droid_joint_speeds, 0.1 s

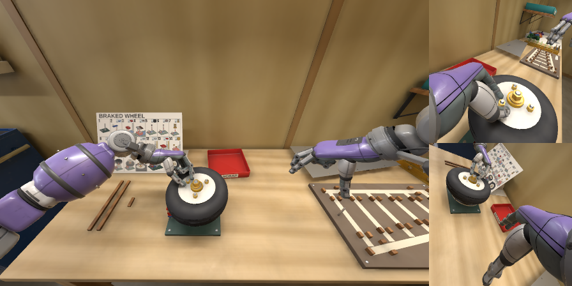R joints 49 64 -2 123 87 -87 -7, 416 -266 1070, 0 0 -100, 70 71 0, 96, tips 15 -12 123, 23 106 124, 6 106 125, -10 40 66. L joints 76 47 -52 90 109 -64 0, 488 91 991, -45 -52 -73, -75 66 0, 10, tips 17 -28 124, 15 -62 125, 7 -44 74, -10 -40 66. Torso joints 454. Base. Head 0 34. Camera 164 0 1358, 83 0 -56, 0 -100 0

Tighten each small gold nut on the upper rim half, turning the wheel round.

[-0.01, 0.00, 0.01, 0.01, 0.00, 0.00, 0.00, 0.00, 0.000, 0.000, 0.000, 0.000, 0.000, 0.000, 0.000, 0.000, 0.000, 0.000, 0.000, 0.000, 0.00, 0.00, 0.01, -0.01, 0.01, -0.01, -0.01, 1.00, 0.010, -0.053, -0.016, 0.010, 0.050, -0.016, 0.000, 0.000, -0.010, 0.000, 0.000, -0.010, 0.000, 0.000, 0.000, 0.00, 0.00, 0.00]
